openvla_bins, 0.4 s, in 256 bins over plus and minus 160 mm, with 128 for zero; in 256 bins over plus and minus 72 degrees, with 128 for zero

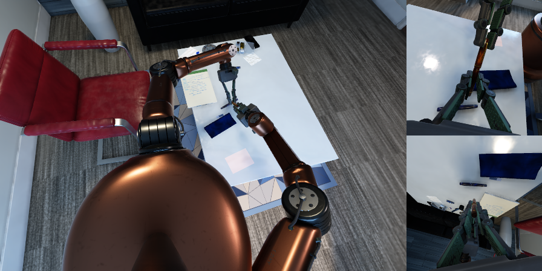R 188 -156 935, -16 -41 90, -74 65 16, 14. L 170 -206 1010, 25 86 44, -95 30 -4, 13. Camera 1450, 1 -37 -93

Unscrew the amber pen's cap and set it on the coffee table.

129 130 123 131 136 110 0 128 128 128 128 128 128 0
